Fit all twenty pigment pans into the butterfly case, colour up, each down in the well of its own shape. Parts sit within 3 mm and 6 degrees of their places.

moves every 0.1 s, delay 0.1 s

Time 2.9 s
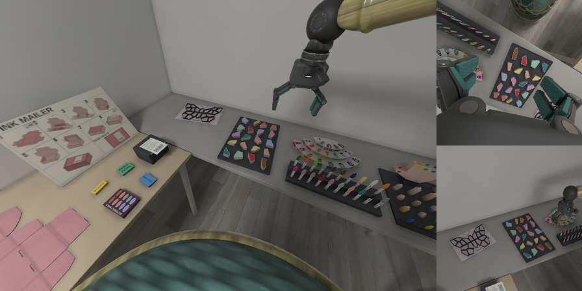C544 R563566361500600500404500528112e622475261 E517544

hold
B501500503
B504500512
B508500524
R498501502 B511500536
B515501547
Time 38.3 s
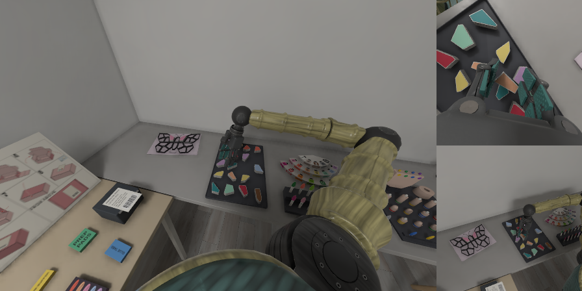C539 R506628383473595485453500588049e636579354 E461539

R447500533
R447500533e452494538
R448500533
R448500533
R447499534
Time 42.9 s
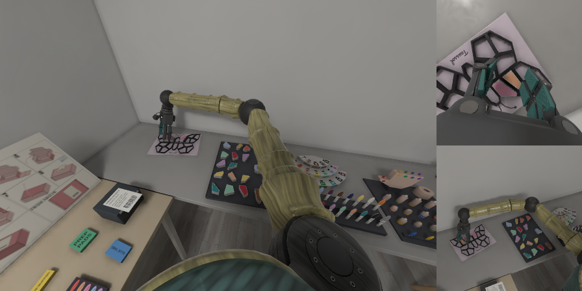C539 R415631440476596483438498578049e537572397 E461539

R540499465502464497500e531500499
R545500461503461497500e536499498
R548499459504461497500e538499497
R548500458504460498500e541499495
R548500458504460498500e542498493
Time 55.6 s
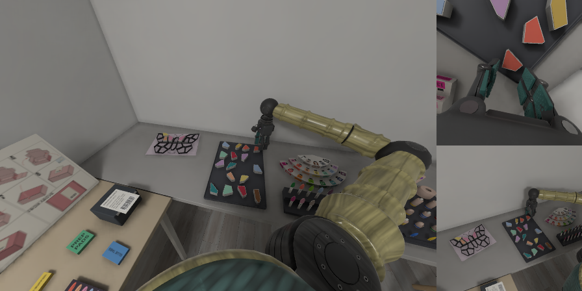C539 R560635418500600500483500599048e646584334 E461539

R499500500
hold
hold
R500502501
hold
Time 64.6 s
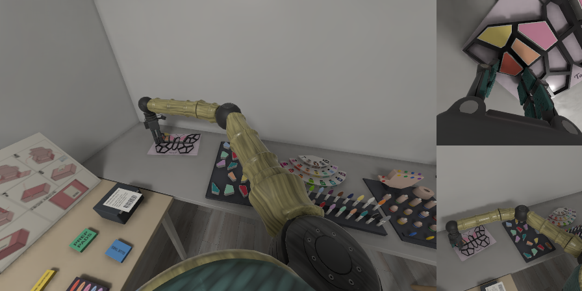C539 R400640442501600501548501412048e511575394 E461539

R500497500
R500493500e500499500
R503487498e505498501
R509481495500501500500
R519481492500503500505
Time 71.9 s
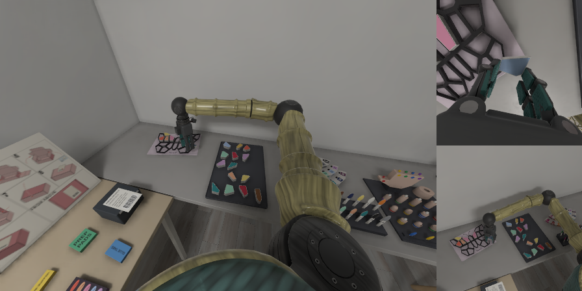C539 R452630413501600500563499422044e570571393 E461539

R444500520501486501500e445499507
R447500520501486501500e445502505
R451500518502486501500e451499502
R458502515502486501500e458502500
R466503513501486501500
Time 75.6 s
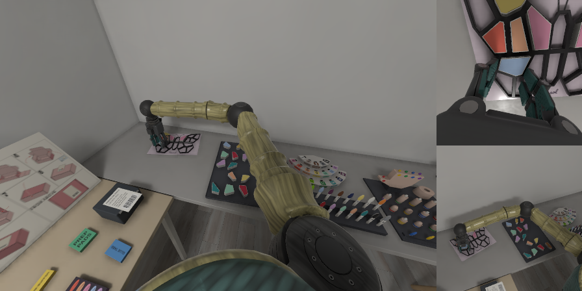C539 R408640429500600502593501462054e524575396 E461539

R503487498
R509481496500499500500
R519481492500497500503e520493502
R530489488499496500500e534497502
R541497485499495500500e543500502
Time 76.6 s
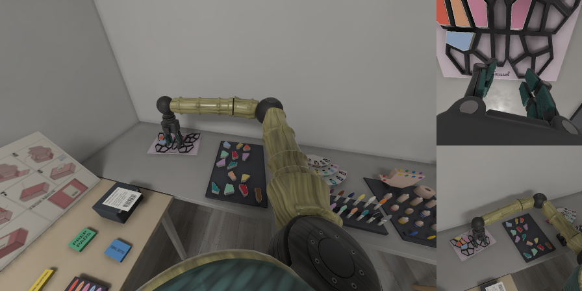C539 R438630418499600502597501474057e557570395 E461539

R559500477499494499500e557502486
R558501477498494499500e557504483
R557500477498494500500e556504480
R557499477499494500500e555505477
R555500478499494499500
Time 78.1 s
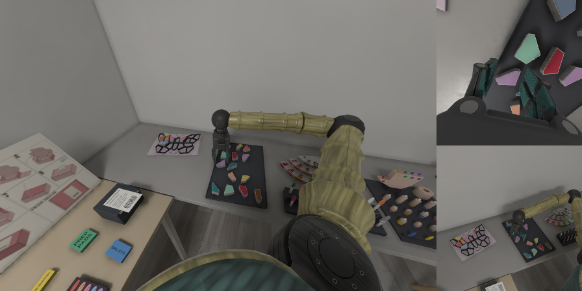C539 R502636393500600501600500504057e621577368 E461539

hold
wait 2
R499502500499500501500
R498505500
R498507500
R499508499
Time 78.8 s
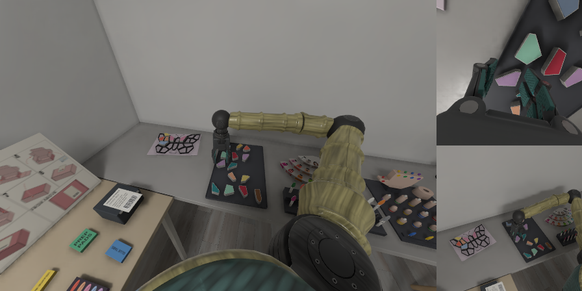C539 R502637393499600500600501504057e620577368 E461539

R499507499e501505500
R500506499
hold
hold
R499499499500500500482
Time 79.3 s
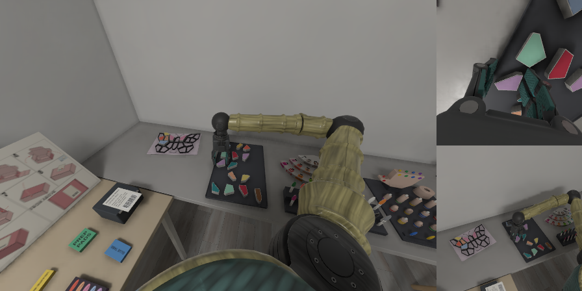C539 R502640393499600500600501504057e620577368 E461539

hold
hold
hold
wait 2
R500495500
R499489500
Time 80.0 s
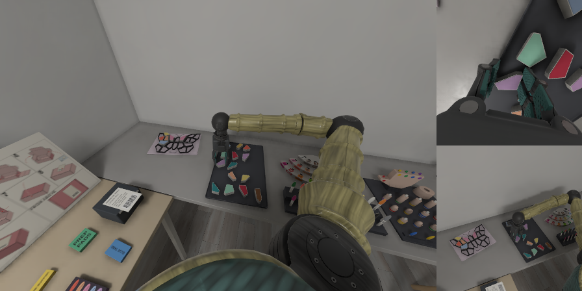C539 R502639393499600500600501504047e620577368 E461539

R497481501500503500500
R492476503500507500500
R484481507500514500500
R475490511500521499500
R464496517500529499500
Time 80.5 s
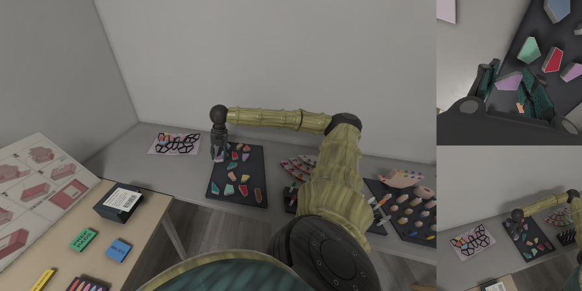C539 R498631394499600500600501493047e617575371 E461539

R456499520501534500500e459497526
R451500522501536500500e455497526
R449500523501537500500e451496525
R448499524501537500500e450498523
R447500524501537501500
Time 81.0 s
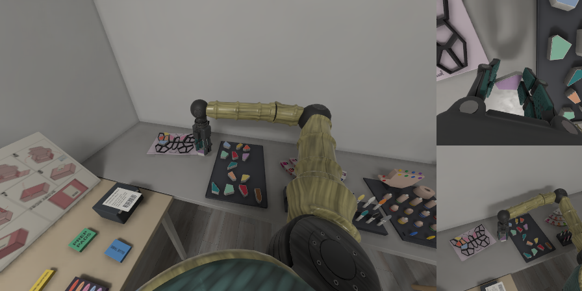C539 R475629405500600500577500436047e594572384 E461539

R448500524501537501500
R448500524501538501500e449498515
R450499523501538500500e450498512
R452500522501537500500e450498510
R457500520501537501500e457498507
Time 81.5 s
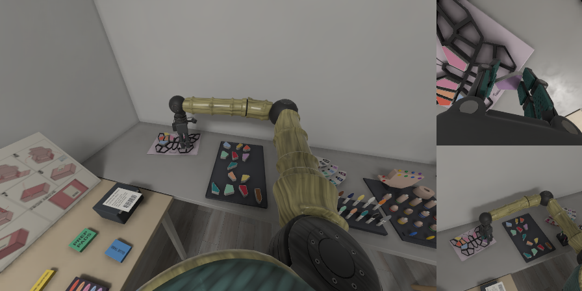C539 R448630418500600500518500402047e566571394 E461539

R462501518501537501500e461499505
R470504515501536500500e468501503
R475506512501534500500e473502502
R482508508501529500500e481503501
R488507505501522500500
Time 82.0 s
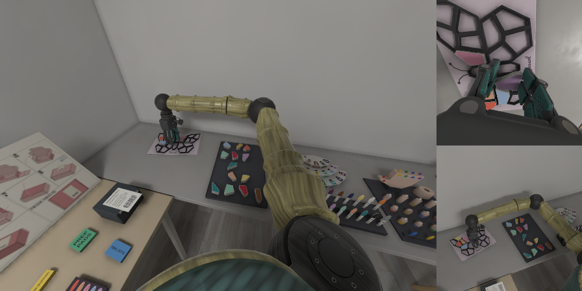C539 R429631428500600500452500412047e546571396 E461539

R494505503501513501500
R497503501501506501500
R499502500
hold
R500500500500500500500
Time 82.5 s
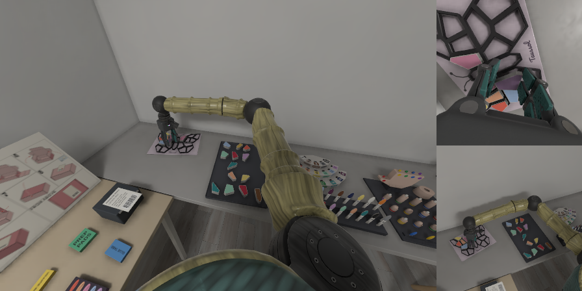C539 R425634429499600501434500425047e542571396 E461539

R500499499
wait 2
R499502500
R499504500499500500500
R500507500
R500508500
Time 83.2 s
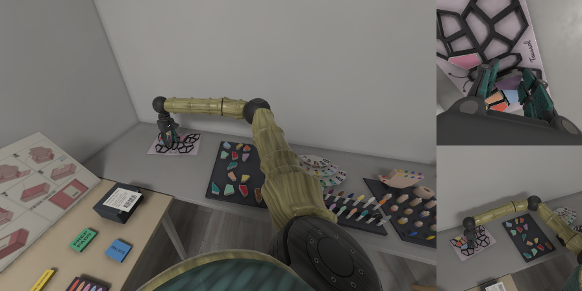C539 R425635429499600501433500425047e542572396 E461539

R500507499
R500506499
R500504499
R500503500
hold
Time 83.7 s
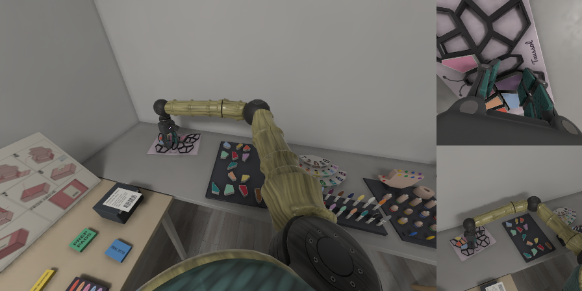C539 R425639429499600500433500425047e541573397 E461539

hold
R500500499
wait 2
R500500499500500499510
R500500499500500499509e500505500
Re500503500
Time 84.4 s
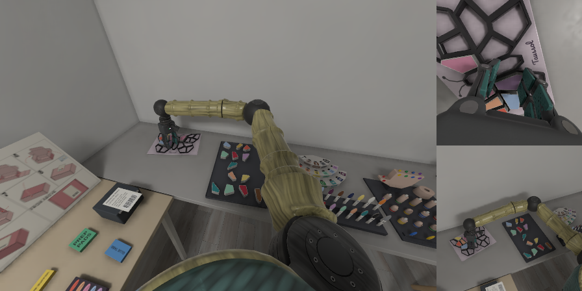C539 R425639429499600500434500425047e541573397 E461539

hold
R499496500
R500493499
R503487498500502500500
R509481497500504500500
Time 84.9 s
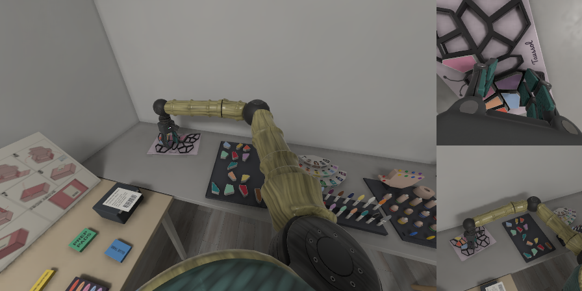C539 R425638429500600500434500425056e541573397 E461539

R519481494500507500494e520493499
R530488490500511500500e533499498
R541496487500514500500e544501496
R550499484500516500500e553501493
R556500481499517500500e557501490
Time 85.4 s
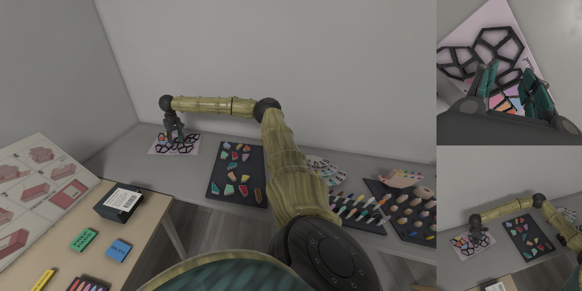C539 R438632425500600501422500437050e555571395 E461539

R557499481499517500500e557500487
R558499481500517500500e557503484
R558499481500517499500e557503481
R558500481499517499500e557504478
R557500481499517500500e553506476
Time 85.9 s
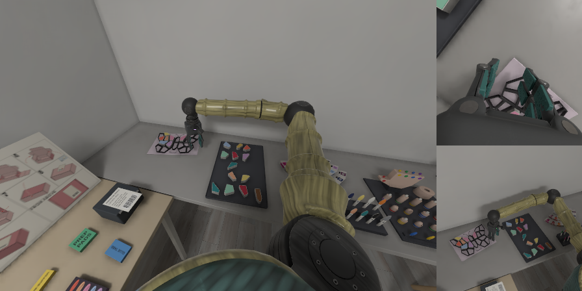C539 R468631415499600502407500464050e586571387 E461539

R554500482499518500500
R550500483499518499500
R544502485499517499500
R537504488499517499500
R530505490500516499500
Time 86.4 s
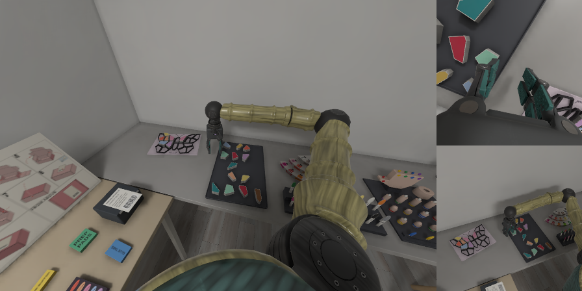C539 R496632406499600501400499496050e613574374 E461539

R523505492500514499500
R515504494500511500500
R509503497500507500500
R505502498499504500500
hold
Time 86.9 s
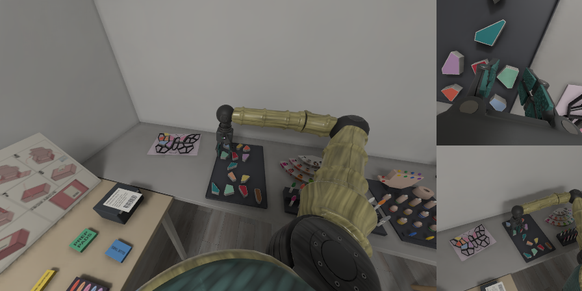C539 R507635403500600501402499519050e623576366 E461539

hold
hold
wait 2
R499500500
hold
hold
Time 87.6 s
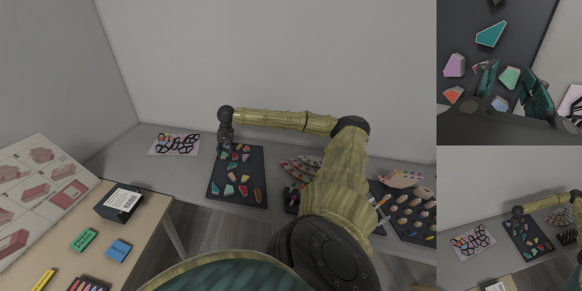C539 R508635403500600500402499521050e623576366 E461539

hold
R499502499
R498505500
R498508500
R499509500
R499508500501500500500
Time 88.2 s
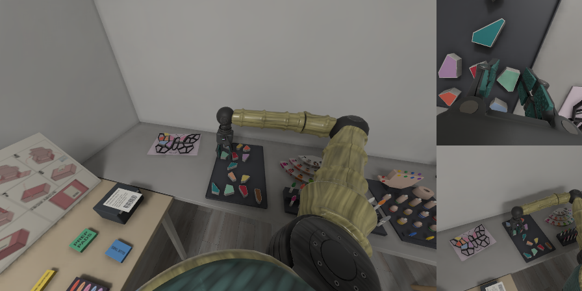C539 R507638403500600500402500520050e623577366 E461539

R499505500
R500502499
hold
hold
R499499500500500500483
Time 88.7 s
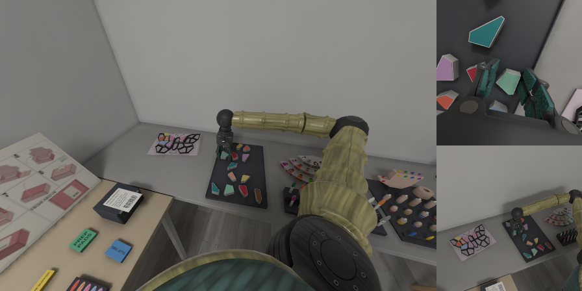C539 R507640403500600501402499520050e623577366 E461539

hold
hold
R500500499
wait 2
R500495499500500500490
R499490500
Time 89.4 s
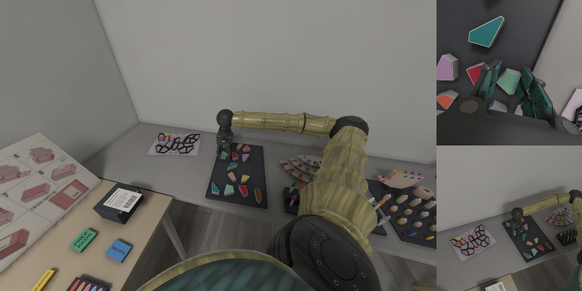C539 R507640403500600501402499520041e623577366 E461539

R496481500
R491476501e493499506
R480480502
R470490504
R457496507500499499500
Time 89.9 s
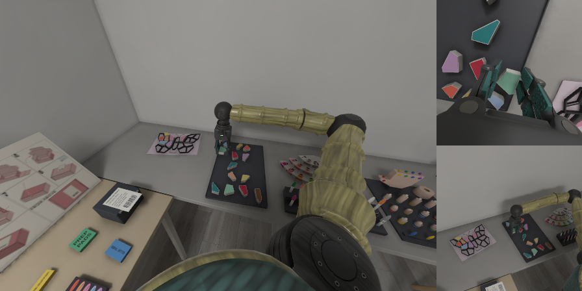C539 R503631403499600501402499521041e619575369 E461539

R448500508
R441500509500499500500
R439500509e445494528
R437499509501499501500e442498526
R437500509e443497522
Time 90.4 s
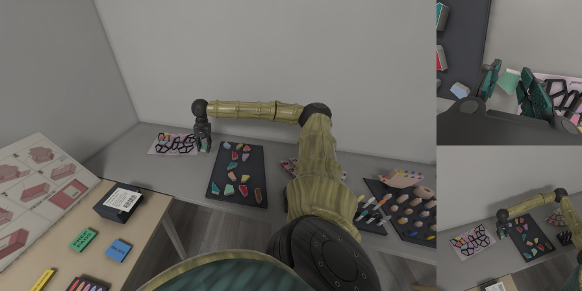C539 R475630408501600500402501519041e593571384 E461539

R438499509501499501500e440496519
R439499509e440498516
R440499508501499501500e443496512
R443500508e445498509
R448500508501499500500e449500506
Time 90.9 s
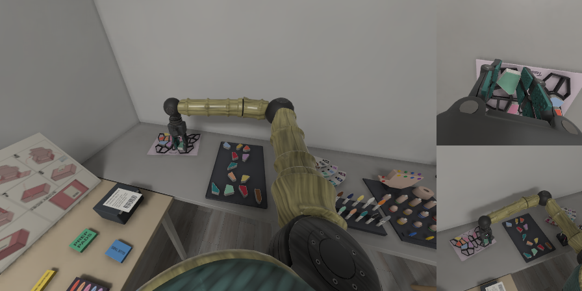C539 R443630413501600500402501517041e562569394 E461539

R454501507e454501504
R463504506501499501500
R471505505
R479507503500499501500
R486507503
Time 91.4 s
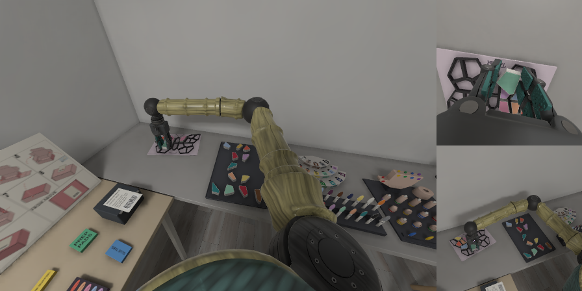C539 R420632416501600501401500516041e539570397 E461539

R492506501
R497504500
R499501500
hold
hold
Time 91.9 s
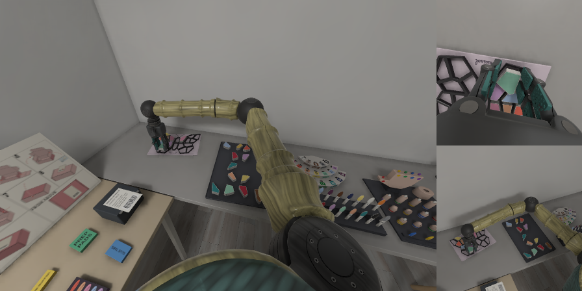C539 R415635417500600500401500515041e534571396 E461539

hold
R500502500
R500505500500499500500
R500507500
R500508499
R500507499e501505500
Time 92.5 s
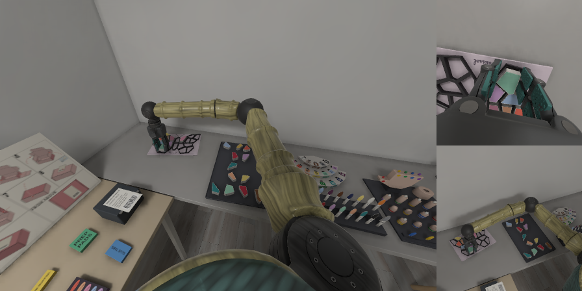C539 R415637417500600500401500514041e534572396 E461539

R500506499501500500500e501505500
R500505500e501504500
R500504500
R500501500
hold
R500501500
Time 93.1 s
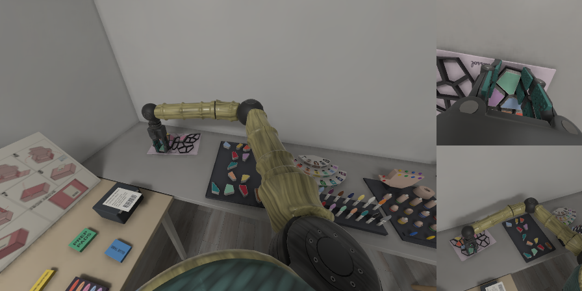C539 R415639417500600501401500514041e534573397 E461539

hold
hold
R500501500500500500510
R500501500500500500509
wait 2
R500497499
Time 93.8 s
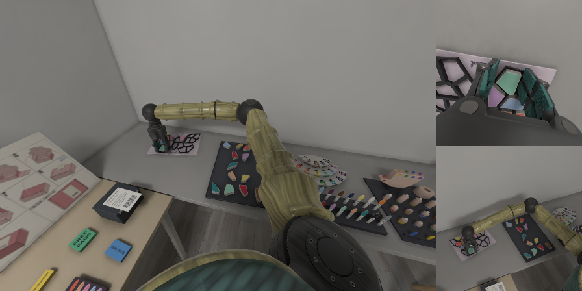C539 R416639417500600501401500514050e534573396 E461539

R500493499
R504487499500498500500
R510481499500495500500
R520481498500492500514e520494500
R531489496500488500500e531500500
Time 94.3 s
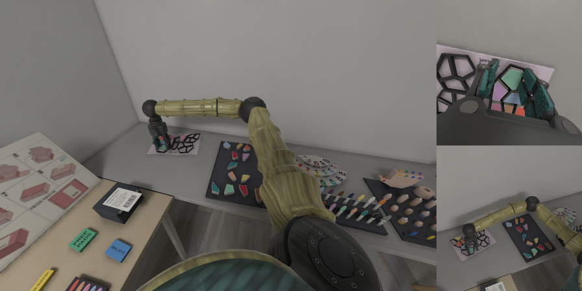C539 R419633417500600501400500509050e537570396 E461539

R543497495499483500500e544500498
R553499494499480500500e552501496
R558499493500480499500e558503493
R561498493500480499500e558501490
R561500493499479499500e558504487
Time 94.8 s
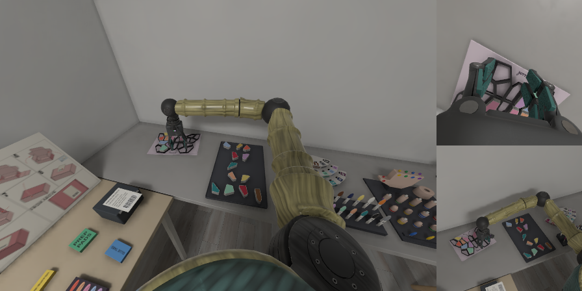C539 R445632414500600502403500477064e561570395 E461539

R562499493499479500500e560503483
R562500493499479500500e560505480
R562499493499479499500e556505478
R561500493500479499500e555506475
R560500493500479499500
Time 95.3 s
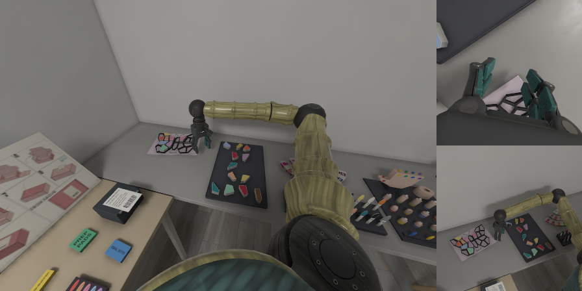C539 R478632410499600501419500441064e593573385 E461539

R558500493499480499500
R553501493499480499500
R546502494499479499500
R539503496500479499500
R531504497500481500500
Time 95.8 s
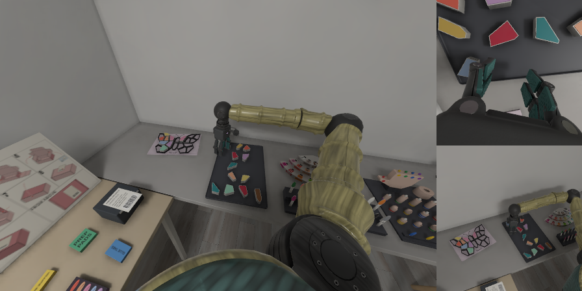C539 R506633407500600501447500415064e619576369 E461539

R524505497500483500500
R516505497500487499500
R509504498500492499500
R504502500499496500500
R502501500
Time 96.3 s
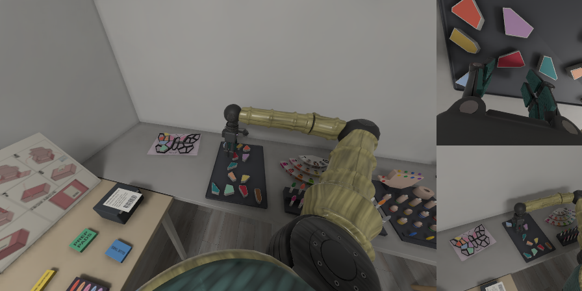C539 R516636406500600501470501405064e628577361 E461539

hold
hold
hold
R500501500501500499500
R500504500
R500507499
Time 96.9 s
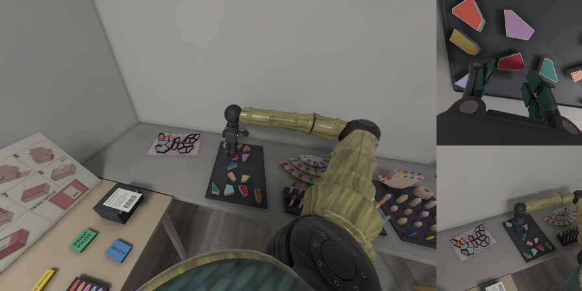C539 R517636406500600501470501405064e629578361 E461539

R500509499
R500508499
R500505500500499500500
R499502500
hold
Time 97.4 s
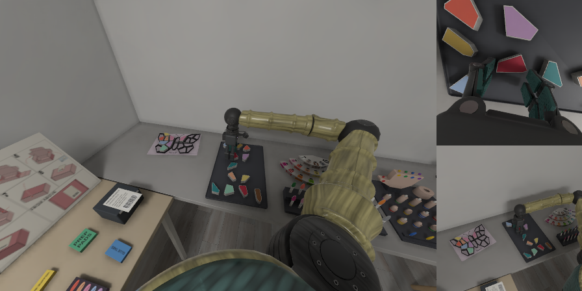C539 R517640406500600501471501404064e629578361 E461539

hold
R500500499500500500483
hold
hold
hold
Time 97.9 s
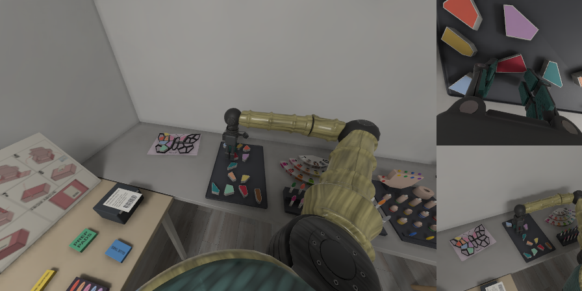C539 R517640406500600501471501404054e629578361 E461539

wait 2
R500495500500500500490
R499489500
R496480501
R491475503
R482480506
R472489511e474497522
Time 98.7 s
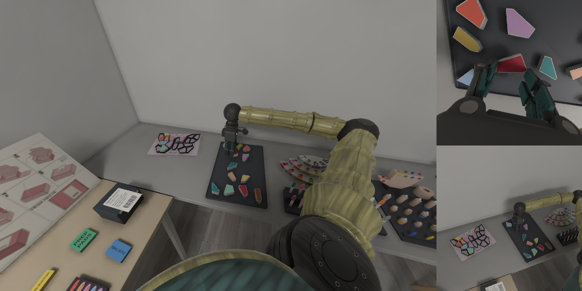C539 R515633407500600501471501404054e627577362 E461539

R460496516500499500500e465497528
R451499520e456494532
R445499522501499500500e451494533
R442499523501498500500
R442500524
